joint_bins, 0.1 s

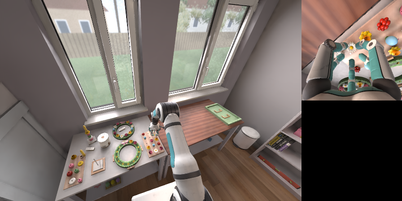R joints 5 59 82 1 39 -99, 667 -52 74, 0 1 -100, -6 100 1, 42, tips 0 -30 147, 28 -9 146, 17 23 146, -17 24 147, -28 -9 147. Torso joints 702. Camera 29 163 965, 79 -21 -58, -26 -96 0

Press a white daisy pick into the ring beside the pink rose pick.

128 132 126 128 126 128 69 128 128 128 128 128 128 128 128 128 128 128 128 128 128 128 128
